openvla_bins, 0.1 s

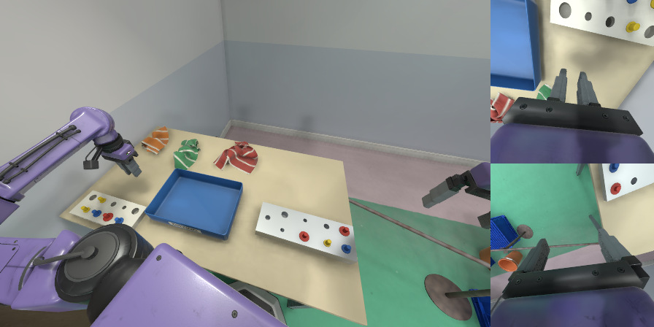R 486 108 375, 0 67 74, -88 -35 31, 94. L -412 28 601, 0 67 74, -96 -20 19, 23. Base. Head 28 48. Camera 1390, 0 -67 -74

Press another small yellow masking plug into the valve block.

128 128 128 128 128 128 255 112 133 127 128 128 128 63 128 128 128 128 128
